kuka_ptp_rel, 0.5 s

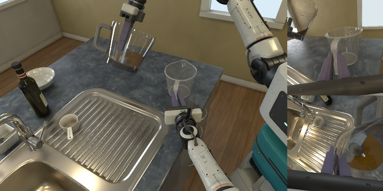R joints -5 124 -5 69 -33 71 10, 482 -568 257, 47 19 -86, -44 -79 -42, 8. L joints 75 -16 -102 73 -1 9 -103, 300 -406 88, -18 -97 -17, -98 18 -1, 11. Torso joints 383. Camera 547 196 689, -13 -72 -68, -97 24 -6

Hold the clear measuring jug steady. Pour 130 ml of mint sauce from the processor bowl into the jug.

R: PTP_REL {A1 19.86, A2 8.82, A3 -12.65, A4 31.80, A5 -0.62, A6 -20.41, A7 32.16}
R: GRIP(0.0)
L: PTP_REL {A1 -0.09, A2 -0.09, A3 -0.04, A4 -0.15, A5 -0.03, A6 0.05, A7 -0.04}
L: GRIP(0.0)
